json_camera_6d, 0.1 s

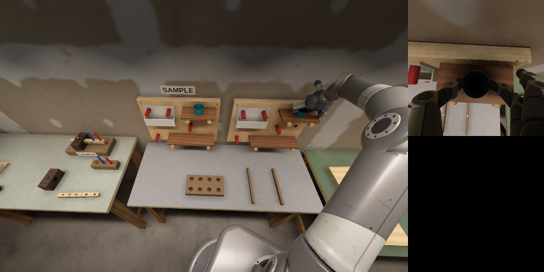R 550 -143 877, 1 18 98, 100 3 -2, 51, tips 0 -39 175, 30 95 176, 0 36 178, -30 95 176. Base. Head 28 50. Camera 1045, 0 -64 -77
{"arm": {"position": [0.550, -0.143, 0.877], "rotation": [0.032, -0.984, 0.176, 0.999, 0.030, -0.019], "gripper": 0.051, "thumb": [0.000, -0.039, 0.175], "index": [0.030, 0.095, 0.176], "middle": [0.000, 0.036, 0.178], "ring": [-0.030, 0.095, 0.176]}, "base": [0.000, 0.000, 0.000], "head": [0.488, 0.874]}

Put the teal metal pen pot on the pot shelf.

{"arm": {"position": [0.550, -0.143, 0.877], "rotation": [0.032, -0.984, 0.176, 0.999, 0.029, -0.020], "gripper": 0.055, "thumb": [0.000, -0.041, 0.175], "index": [0.030, 0.095, 0.176], "middle": [0.000, 0.038, 0.178], "ring": [-0.030, 0.095, 0.176]}, "base": [0.000, 0.000, 0.000], "head": [0.488, 0.874]}
